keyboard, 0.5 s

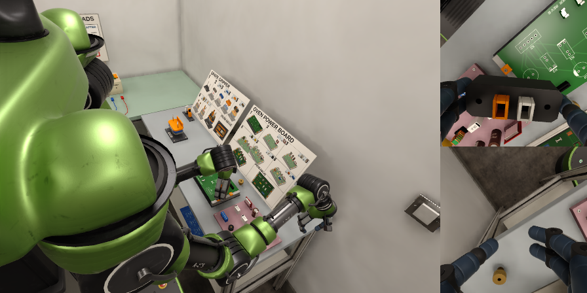R 394 774 476, -2 100 -1, -100 -2 -2, 35, tips 0 -27 145, 12 26 147, -12 26 147. L 65 744 628, 0 100 0, 28 0 96, 95, tips 0 56 145, 12 -56 147, -12 -56 146. Base. Camera 847, 4 64 76, 100 -7 0

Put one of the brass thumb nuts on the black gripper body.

R> d26 f4 w71 q8 j1 x1 L> x15
